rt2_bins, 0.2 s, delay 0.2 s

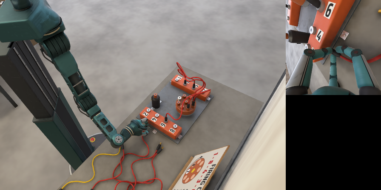R 426 -92 41, 50 48 -72, -52 -50 -69, 14, tips 0 -12 149, 14 8 151, -14 8 152. Base. Camera 455 -794 1180, -2 64 -77, 100 -6 -8

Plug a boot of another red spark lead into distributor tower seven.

0 128 128 128 128 128 128 255 128 128 128 128 128 128 128 128 128 128 128 128
